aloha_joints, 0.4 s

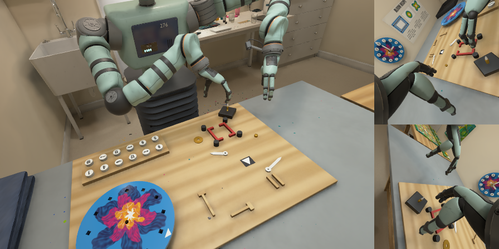R joints 67 13 -54 112 72 -118 90, 408 107 101, 0 -2 -100, 80 61 -1, 73, tips 13 -3 105, 18 83 105, 3 82 105. L joints 101 92 -103 122 89 -37 35, 483 259 116, -1 -1 -100, -83 55 0, 81, tips 13 10 103, 18 -89 104, 3 -90 105. Torso joints 200. Base. Camera 955 -204 480, -74 25 -62, 40 91 -10
[1.757, 1.599, -1.793, 2.131, 1.549, -0.639, 0.609, 1.00, 0.013, 0.010, 0.103, 0.018, -0.089, 0.104, 0.003, -0.090, 0.105, 1.175, 0.226, -0.937, 1.957, 1.250, -2.068, 1.572, 0.91, 0.013, -0.003, 0.105, 0.018, 0.083, 0.105, 0.003, 0.082, 0.105, 0.200, 0.000, 0.000, 0.000]

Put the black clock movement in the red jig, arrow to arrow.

[1.644, 1.620, -1.795, 1.954, 1.914, -0.526, -0.021, 1.00, 0.013, 0.010, 0.103, 0.018, -0.089, 0.104, 0.003, -0.089, 0.105, 1.239, 0.144, -1.020, 1.802, 1.150, -1.910, 1.527, 0.91, 0.013, -0.004, 0.105, 0.018, 0.083, 0.105, 0.004, 0.082, 0.105, 0.199, 0.000, 0.000, 0.000]
